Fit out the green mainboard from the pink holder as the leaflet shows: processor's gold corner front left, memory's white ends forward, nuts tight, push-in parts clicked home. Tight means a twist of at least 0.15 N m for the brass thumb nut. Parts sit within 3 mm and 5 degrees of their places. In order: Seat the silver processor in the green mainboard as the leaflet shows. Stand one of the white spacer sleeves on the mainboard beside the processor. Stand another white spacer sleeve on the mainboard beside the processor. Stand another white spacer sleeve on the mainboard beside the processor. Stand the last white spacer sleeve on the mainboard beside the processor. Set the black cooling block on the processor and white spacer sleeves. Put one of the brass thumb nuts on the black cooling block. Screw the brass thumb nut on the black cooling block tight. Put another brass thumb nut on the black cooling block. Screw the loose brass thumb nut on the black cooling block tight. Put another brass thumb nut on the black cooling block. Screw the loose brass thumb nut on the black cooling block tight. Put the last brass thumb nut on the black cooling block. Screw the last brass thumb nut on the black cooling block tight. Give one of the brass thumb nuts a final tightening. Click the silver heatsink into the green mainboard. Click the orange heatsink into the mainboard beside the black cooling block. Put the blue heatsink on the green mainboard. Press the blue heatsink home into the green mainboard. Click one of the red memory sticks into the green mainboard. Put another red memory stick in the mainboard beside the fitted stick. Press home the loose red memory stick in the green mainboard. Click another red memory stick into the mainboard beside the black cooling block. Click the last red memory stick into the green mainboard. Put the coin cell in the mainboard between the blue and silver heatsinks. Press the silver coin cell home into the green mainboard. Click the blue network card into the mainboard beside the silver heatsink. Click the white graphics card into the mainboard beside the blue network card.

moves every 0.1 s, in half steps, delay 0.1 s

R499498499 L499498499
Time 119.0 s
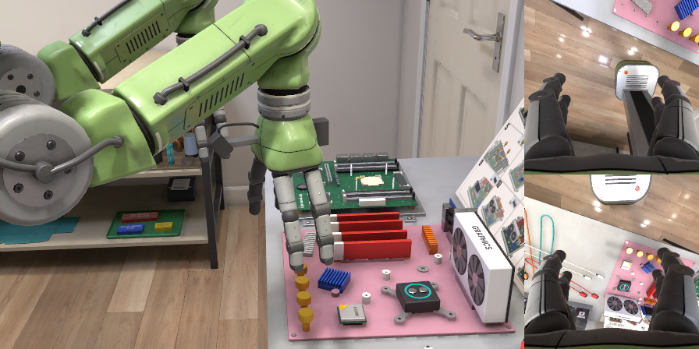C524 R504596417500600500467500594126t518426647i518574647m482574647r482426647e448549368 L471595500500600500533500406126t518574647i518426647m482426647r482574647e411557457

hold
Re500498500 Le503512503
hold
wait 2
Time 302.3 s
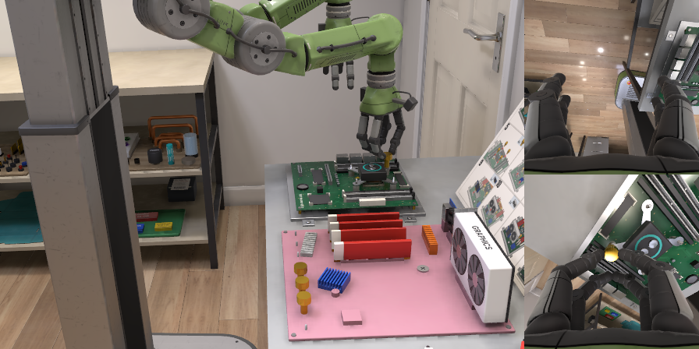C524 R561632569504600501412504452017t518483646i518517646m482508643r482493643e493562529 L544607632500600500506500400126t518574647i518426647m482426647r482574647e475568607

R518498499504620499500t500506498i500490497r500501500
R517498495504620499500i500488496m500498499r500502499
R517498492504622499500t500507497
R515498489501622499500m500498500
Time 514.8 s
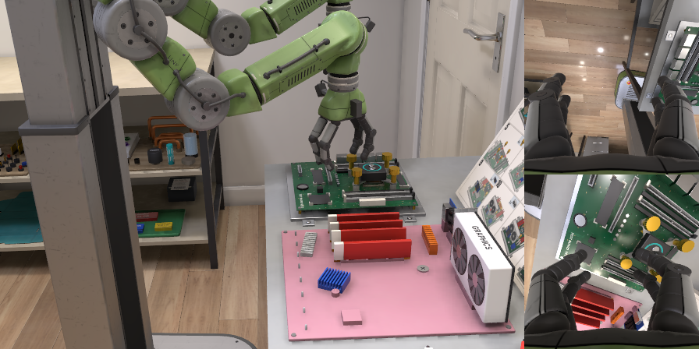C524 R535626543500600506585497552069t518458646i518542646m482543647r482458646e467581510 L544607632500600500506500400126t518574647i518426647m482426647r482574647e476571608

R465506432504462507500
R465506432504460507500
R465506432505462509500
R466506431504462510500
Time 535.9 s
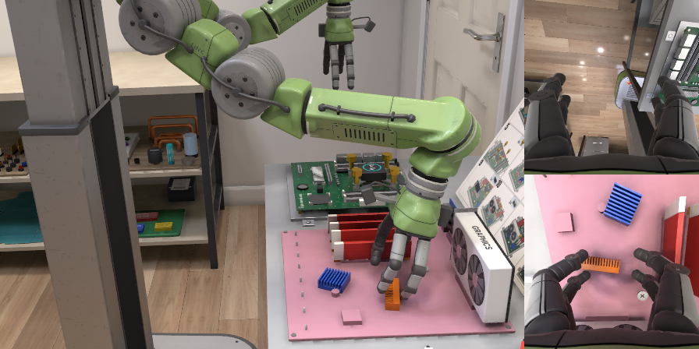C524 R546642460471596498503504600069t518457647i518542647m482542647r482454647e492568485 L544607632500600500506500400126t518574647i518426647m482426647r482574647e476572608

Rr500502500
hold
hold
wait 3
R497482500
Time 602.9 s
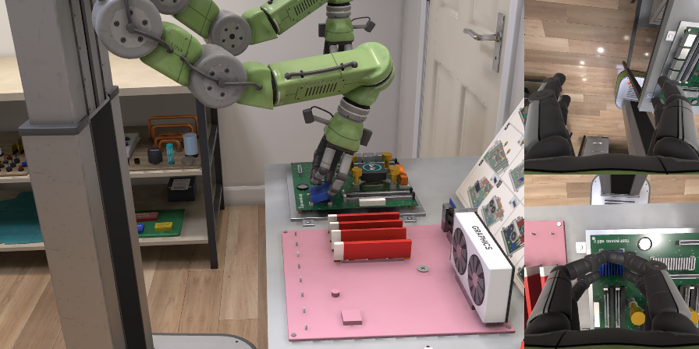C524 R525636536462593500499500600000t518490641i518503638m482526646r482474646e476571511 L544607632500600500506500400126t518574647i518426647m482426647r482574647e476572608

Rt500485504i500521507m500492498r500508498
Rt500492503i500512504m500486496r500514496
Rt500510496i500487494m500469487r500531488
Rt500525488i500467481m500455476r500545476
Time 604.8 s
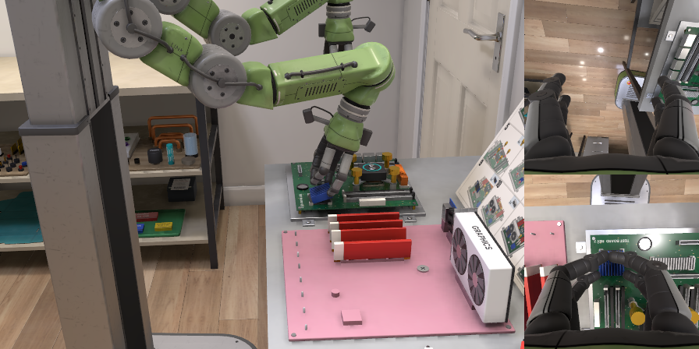C524 R525636536462593500499500600000t518489641i518504639m482525646r482474646e476571511 L544607632500600500506500400126t518574647i518426647m482426647r482574647e476572608

Rt500493503i500511504m500486497r500514497
Rt500511496i500486493m500469488r500531488
Rt500526487i500466479m500455475r500545475
Rt500521489i500471483m500455475
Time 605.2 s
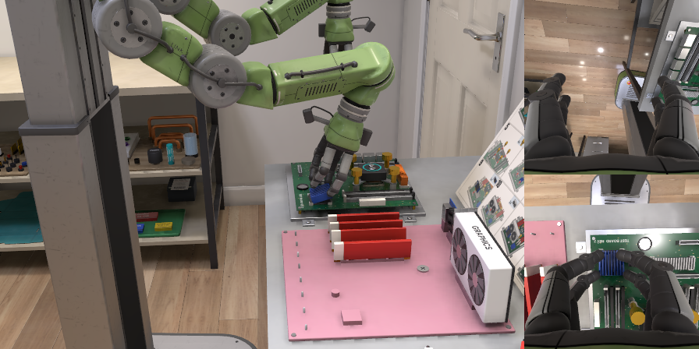C524 R525636536462593500499500600000t518492640i518503637m482525646r482474646e476571511 L544607632500600500506500400126t518574647i518426647m482426647r482574647e476572608

Rt500510494i500486492r500544476
Rt500503499i500495499m500463483r500536484
Rt500497502i500503503m500472490r500527490
Rt500490504i500512506m500482495r500518495
Rt500485504i500520507m500492498r500508498
Rt500492502i500511504m500486496r500513496
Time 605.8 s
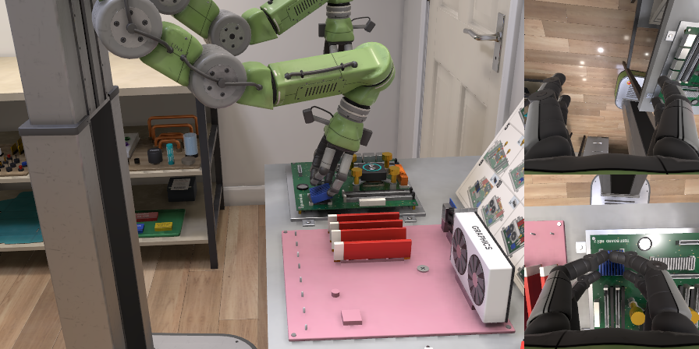C524 R525636536462593500499500600003t518488642i518506640m482526647r482474646e476571511 L544607632500600500506500400126t518574647i518426647m482426647r482574647e476572608

Rt500510496i500487494m500469487r500531488
Rt500525488i500467481m500455475r500545476
Rt500521490
Rt500510495i500486491
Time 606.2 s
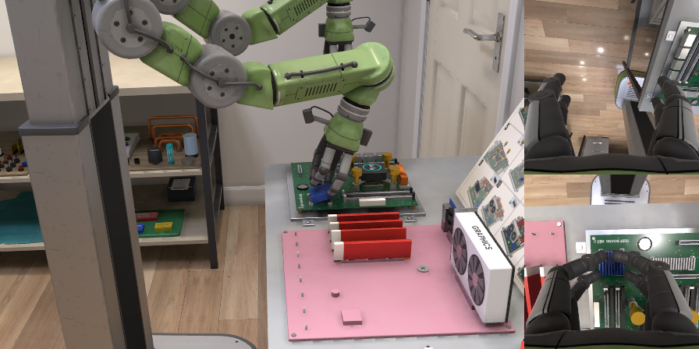C524 R525636536462593500499500600000t518491639i518503638m482525646r482474646e476571511 L544607632500600500506500400126t518574647i518426647m482426647r482574647e476572608

Rt500504498i500495498m500464483r500536483
Rt500497501i500504502m500472489r500528489
Rt500491504i500512506m500482495r500518495
Rt500485505i500520507m500492498r500508498
R497502500t500491504i500513505m500488497r500512497
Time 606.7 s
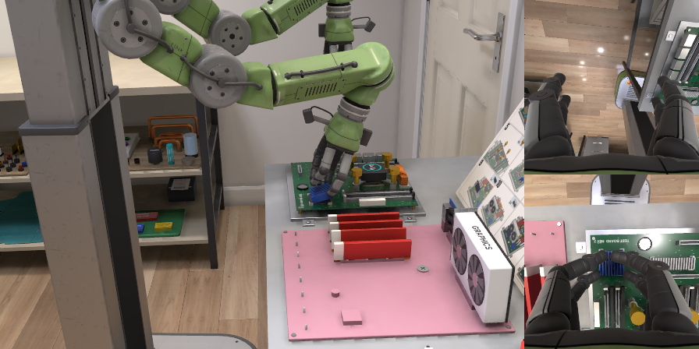C524 R525636536462593500499500600008t518485642i518509641m482526646r482474646e476571511 L544607632500600500506500400126t518574647i518426647m482426647r482574647e476572608

R497506500t500509496i500489494m500470488r500529488
R499510499t500525488i500468482m500456477r500544477
R497512497t500522489i500470483m500455476r500545476
R496510498t500511495i500485492r500544477
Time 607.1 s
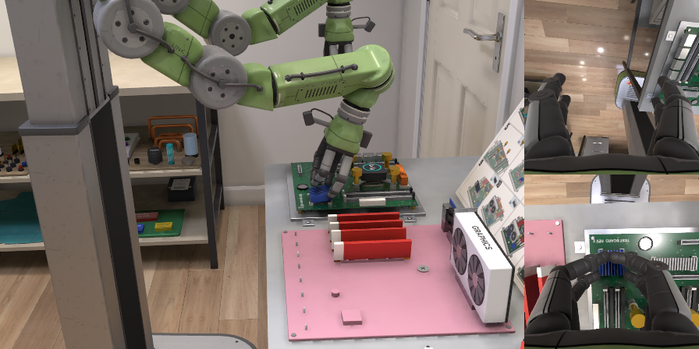C524 R525637536462593499499500600000t518492639i518502637m482525646r482474646e476572511 L544607632500600500506500400126t518574647i518426647m482426647r482574647e476572608

Rt500504498i500494498m500463482r500537483
Rt500498501i500502502m500471489r500528490
Rt500491503i500511505m500481494r500519494
Rt500486505i500519507m500491498r500509498
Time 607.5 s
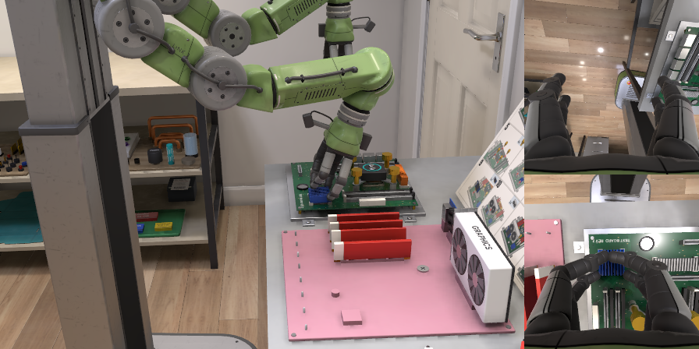C524 R525638536462593500499500600000t518490640i518504638m482525646r482474646e476572511 L544607632500600500506500400126t518574647i518426647m482426647r482574647e476572608

Rt500492503i500512504m500486496r500514496
Rt500509496i500488494m500469487r500531488
Rt500524488i500468481m500455476r500545476
Rt500520490i500473484m500457477r500544478
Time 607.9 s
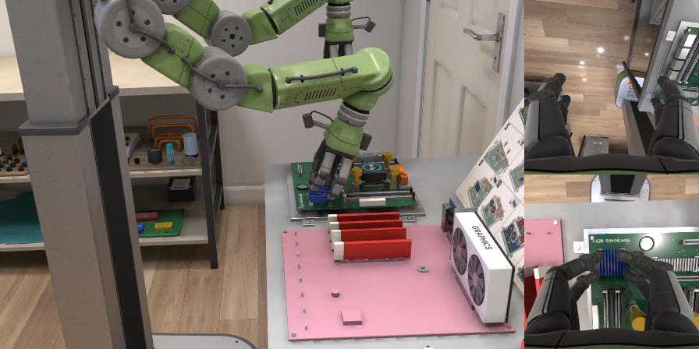C524 R525638536462593500499500600005t518487641i518508640m482525646r482474646e476572511 L544607632500600500506500400126t518574647i518426647m482426647r482574647e476572608

R499500499t500501500i500496498m500470488r500530488
Rt500483506i500520508m500494498r500507498
Rt500474507i500533510m500508501r500494501
Rt500477505m500509501r500492501
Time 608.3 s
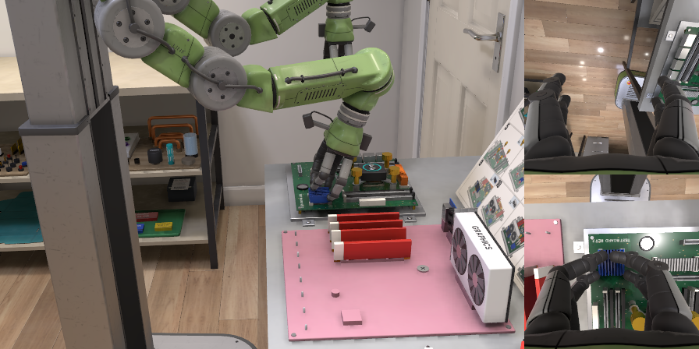C524 R525638536462593500499500600013t518482643i518511641m482526646r482473646e476572511 L544607632500600500506500400126t518574647i518426647m482426647r482574647e476572608

Rt500489502m500509501r500492501
Rm500504500r500496500
Ri500502500m500501500r500499500
Rm500499500r500501500
hold
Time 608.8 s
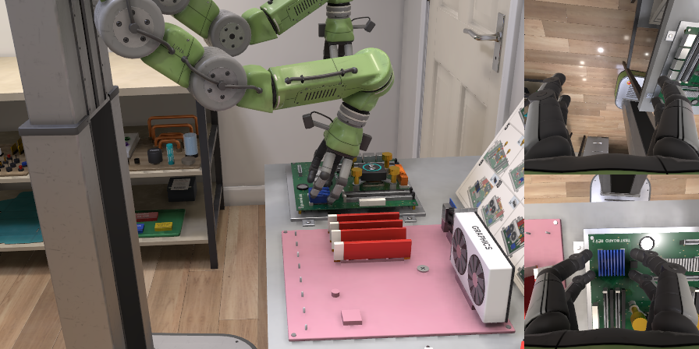C524 R525638536462593500499500600053t518466647i518535647m482534647r482466647e476572511 L544607632500600500506500400126t518574647i518426647m482426647r482574647e476572608

Rt500501500i500499500
hold
R499496499
R496488498502500496500
R496484498500500489500
R493486498500500479500
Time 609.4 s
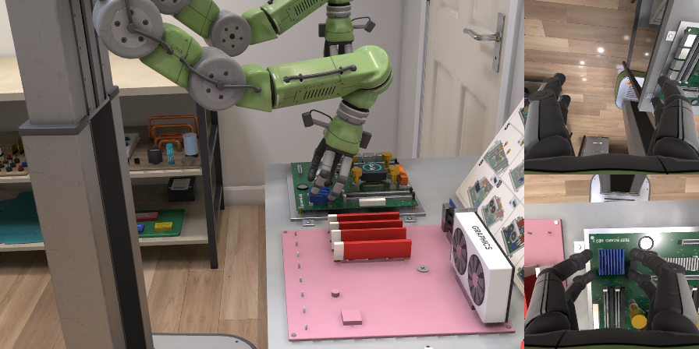C524 R525636536466594500499500600052t518466647i518534647m482534647r482466647e474573510 L544607632500600500506500400126t518574647i518426647m482426647r482574647e476572608

R492490500500500470500
R490492498501500466500
R490492498501500466500
R493492498501500469500
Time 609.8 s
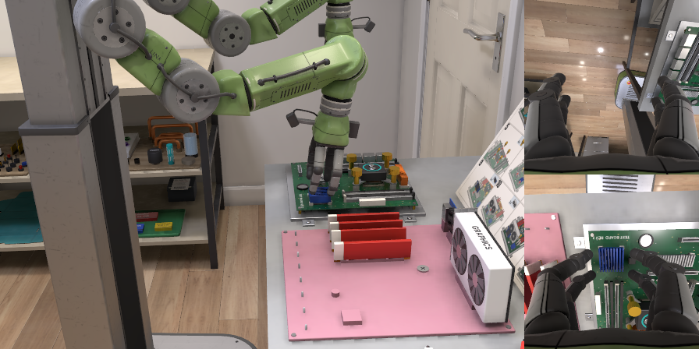C524 R524635536485599500499500600052t518466647i518534647m482534647r482466647e464576508 L544607632500600500506500400126t518574647i518426647m482426647r482574647e476572608

R494492500501500475500
R496496498499500484500
hold
hold
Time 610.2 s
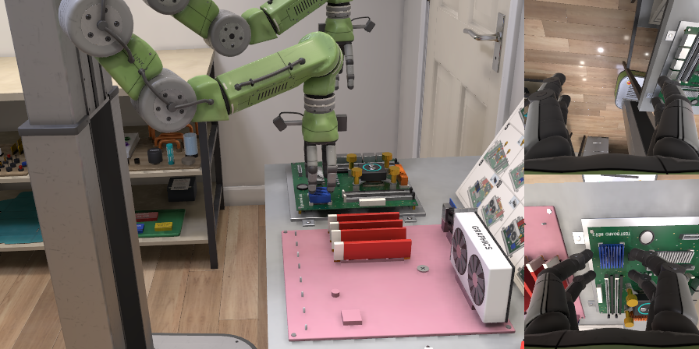C524 R524634536500600500499500600052t518466647i518534647m482534647r482466647e454579504 L544607632500600500506500400126t518574647i518426647m482426647r482574647e476572608

hold
hold
hold
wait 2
R497514500
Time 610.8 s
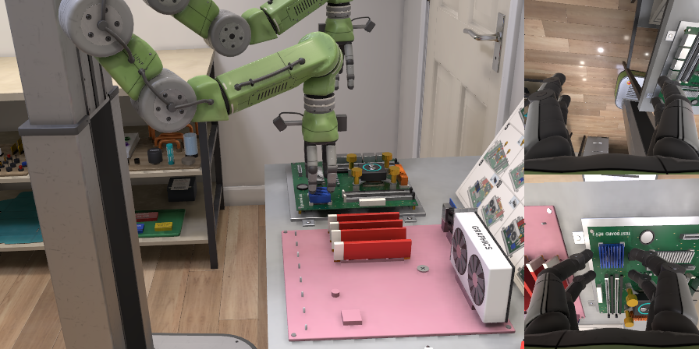C524 R524634536500600500499500600052t518466647i518534647m482534647r482466647e454579504 L544607632500600500506500400126t518574647i518426647m482426647r482574647e476572608

R496530498
R496532498
R499524499501502499500
R499514499
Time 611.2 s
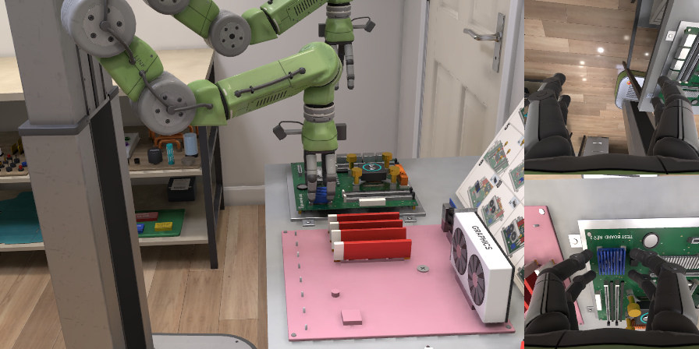C524 R524639536500600500499500600052t518466647i518534647m482534647r482466647e454580504 L544607632500600500506500400126t518574647i518426647m482426647r482574647e476572608

hold
hold
hold
Rt500505500i500495500m500495500r500505500
hold
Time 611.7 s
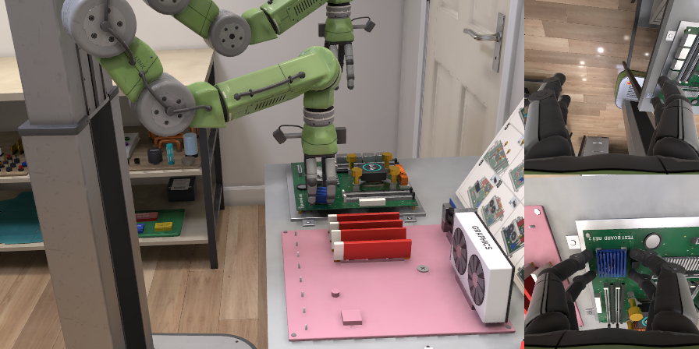C524 R524640536500600500500500600051t518466647i518534647m482534647r482467647e454580504 L544607632500600500506500400126t518574647i518426647m482426647r482574647e476572608

Rt500505500i500495500m500495500r500505500
Rt500505500i500495500m500495500r500506500
Rt500505500i500495500m500494500r500506500
Rt500501500i500499500m500499500r500501500
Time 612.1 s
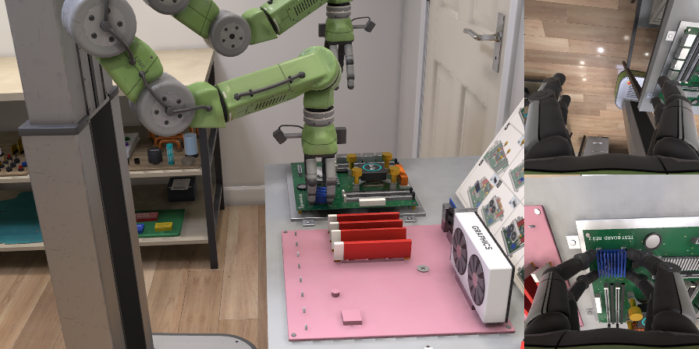C524 R524640536500600500500500600040t518473647i518528647m482528647r482473647e454580504 L544607632500600500506500400126t518574647i518426647m482426647r482574647e476572608

Rt500512496i500482494m500482494r500518494
Rt500525490i500465485m500465484r500535484
Rt500533484i500455476m500454475r500545475
Rt500532485m500456476r500544476
hold
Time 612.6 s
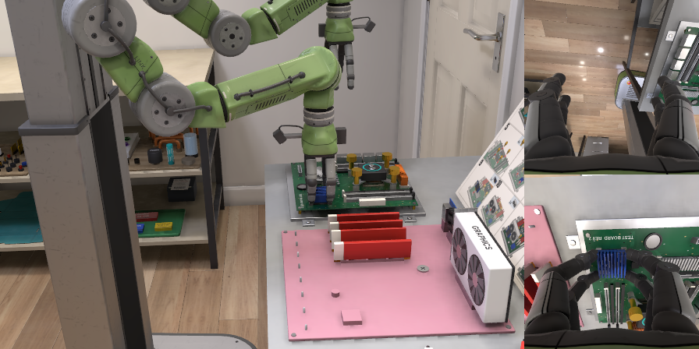C524 R524640536500600500500500600035t518475646i518526646m482526646r482475646e454580504 L544607632500600500506500400126t518574647i518426647m482426647r482574647e476572608

Rr500543477
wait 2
R499506499
R499514499
R497518500
R497524500
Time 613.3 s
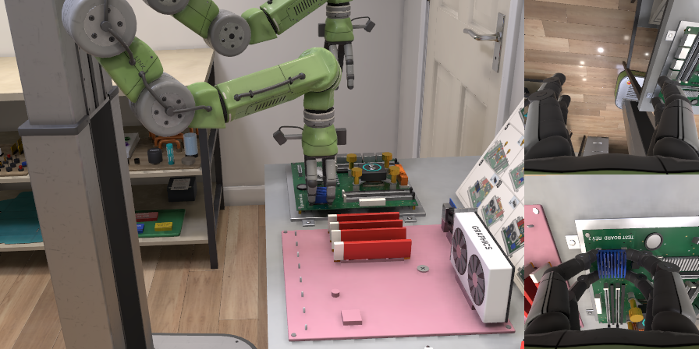C524 R524641536501600500500500600035t519475646i518526645m482526645r482475646e454581504 L543607632500600500506500400126t518574647i518426647m482426647r482574647e476572608

hold
hold
hold
R496512498
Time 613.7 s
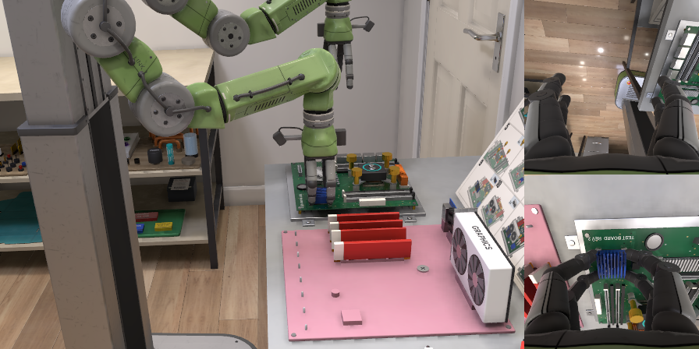C524 R524641536501600500500500600035t519475646i518526645m482525645r482474646e454581504 L543607632500600500506500400126t518574647i518426647m482426647r482574647e476572608

R496502498
R497496500
R497490500
hold
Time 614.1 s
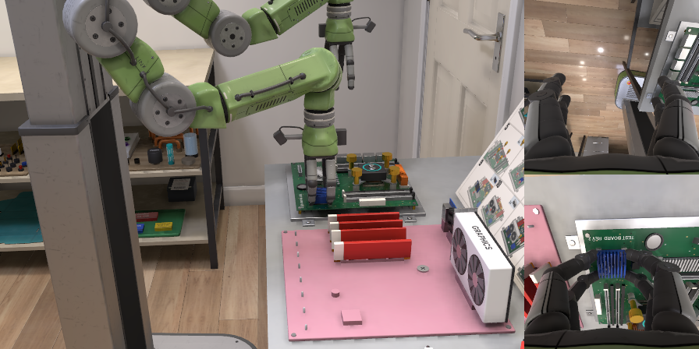C524 R524641536500600500500500600035t518475646i518526645m482526645r482475646e454581504 L544607632500600500506500400126t518574647i518426647m482426647r482574647e476572608

R497490500
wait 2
Rt500524491i500466485m500465485r500535485
Rt500509498i500487497m500487497r500513497
Rt500499500i500500501m500501500r500499500
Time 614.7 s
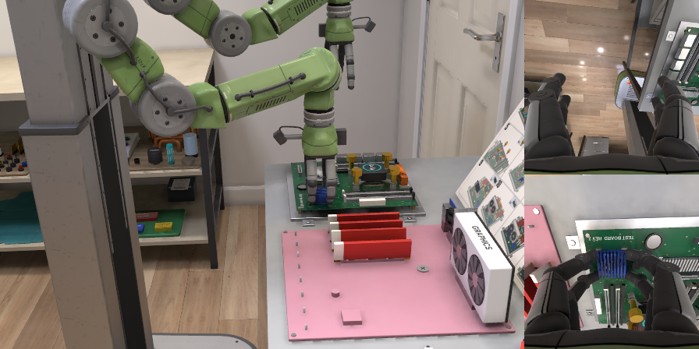C524 R524641536500600500500500600035t518475646i518526646m482526646r482475646e453581504 L544607632500600500506500400126t518574647i518426647m482426647r482574647e476572608

Rt500499500i500501500
Rt500499499i500501499m500501499r500499499
Rt500499499i500502499m500501499r500499499
Rt500498500i500503500m500503500r500498500
